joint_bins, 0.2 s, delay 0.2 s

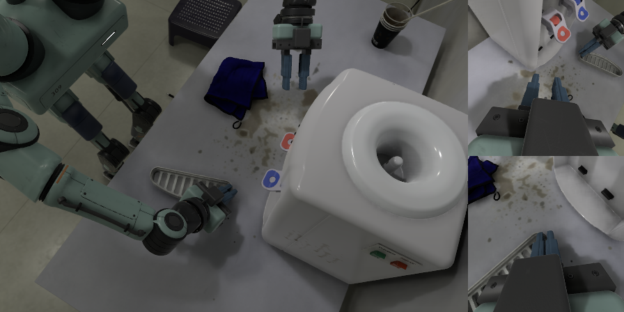R joints 24 62 32 56 6 54 -97, 547 -123 27, 19 74 -64, 97 -25 0, 6. L joints -34 65 -88 73 -78 -84 77, 561 123 175, 42 -60 -68, -82 -57 0, 26. Torso joints 277. Camera 637 -353 794, -15 38 -91, 86 50 7

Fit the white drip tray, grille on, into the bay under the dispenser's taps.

132 114 128 156 136 95 140 0 128 128 128 128 128 128 128 72 128
